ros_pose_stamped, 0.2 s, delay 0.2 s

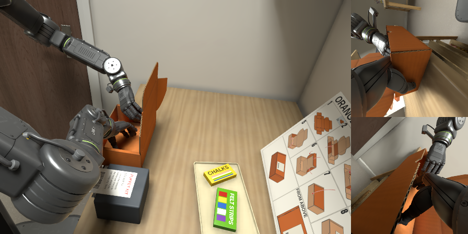R 397 47 863, 36 -11 -93, 35 93 3, 81, tips 12 -9 102, 18 86 105, 3 90 105, -10 90 102, -23 88 86. L 460 169 879, 67 -22 -71, 32 95 0, 9, tips 11 -28 104, 17 -50 105, 4 -50 105, -10 -51 102, -24 -50 92. Base. Camera 394 -564 1442, 21 77 -60, 97 -21 7
right_pose: {position: {x: 0.3970, y: 0.0465, z: 0.8633}, orientation: {x: 0.179, y: 0.965, z: -0.020, w: 0.192}}
right_gripper: {position: 0.0806}
right_thumb: {thumb_x: 0.0119, thumb_y: -0.0088, thumb_z: 0.1024}
right_index: {index_x: 0.0177, index_y: 0.0856, index_z: 0.1050}
right_middle: {middle_x: 0.0030, middle_y: 0.0895, middle_z: 0.1052}
right_ring: {ring_x: -0.0104, ring_y: 0.0899, ring_z: 0.1024}
right_little: {little_x: -0.0234, little_y: 0.0878, little_z: 0.0857}
left_pose: {position: {x: 0.4597, y: 0.1693, z: 0.8790}, orientation: {x: 0.149, y: 0.912, z: -0.060, w: 0.378}}
left_gripper: {position: 0.0094}
left_thumb: {thumb_x: 0.0110, thumb_y: -0.0281, thumb_z: 0.1040}
left_index: {index_x: 0.0173, index_y: -0.0499, index_z: 0.1049}
left_middle: {middle_x: 0.0037, middle_y: -0.0503, middle_z: 0.1049}
left_ring: {ring_x: -0.0097, ring_y: -0.0506, ring_z: 0.1017}
left_little: {little_x: -0.0240, little_y: -0.0497, little_z: 0.0920}
base: {forward: 0.0000, left: 0.0000, turn_left: 0.000}

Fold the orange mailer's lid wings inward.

right_pose: {position: {x: 0.3974, y: 0.0447, z: 0.8548}, orientation: {x: 0.177, y: 0.966, z: -0.027, w: 0.189}}
right_gripper: {position: 0.0685}
right_thumb: {thumb_x: 0.0165, thumb_y: -0.0059, thumb_z: 0.1031}
right_index: {index_x: 0.0223, index_y: 0.0747, index_z: 0.1076}
right_middle: {middle_x: 0.0030, middle_y: 0.0894, middle_z: 0.1051}
right_ring: {ring_x: -0.0104, ring_y: 0.0895, ring_z: 0.1025}
right_little: {little_x: -0.0233, little_y: 0.0881, little_z: 0.0859}
left_pose: {position: {x: 0.4537, y: 0.1725, z: 0.9262}, orientation: {x: 0.165, y: 0.942, z: -0.051, w: 0.289}}
left_gripper: {position: 0.0374}
left_thumb: {thumb_x: 0.0120, thumb_y: -0.0123, thumb_z: 0.1040}
left_index: {index_x: 0.0173, index_y: -0.0662, index_z: 0.1049}
left_middle: {middle_x: 0.0037, middle_y: -0.0660, middle_z: 0.1049}
left_ring: {ring_x: -0.0097, ring_y: -0.0642, ring_z: 0.1022}
left_little: {little_x: -0.0240, little_y: -0.0670, little_z: 0.0920}
base: {forward: 0.0001, left: 0.0000, turn_left: 0.000}
